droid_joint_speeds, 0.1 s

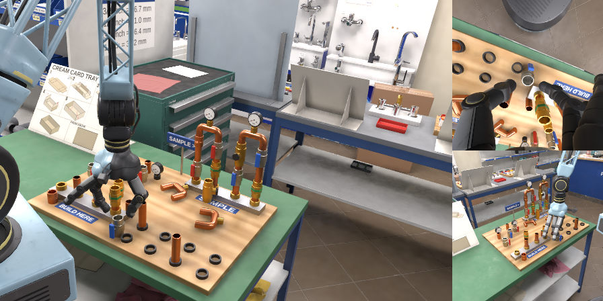R joints -20 35 14 133 -30 15 -66, 445 246 107, -1 1 -100, -59 81 1, 45, tips 0 -35 176, 30 124 157, 0 33 178, -30 123 159. Torso joints 593. Base. Camera -1 -558 718, 65 63 -42, 72 -69 9

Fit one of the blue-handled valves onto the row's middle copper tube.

[-0.05, 0.07, -0.06, -0.01, -0.05, -0.07, 0.00, 0.71, 0.000, 0.011, 0.003, 0.000, 0.000, 0.000, 0.000, -0.011, 0.000, 0.000, 0.000, 0.000, -0.002, 0.000, 0.000, 0.00]
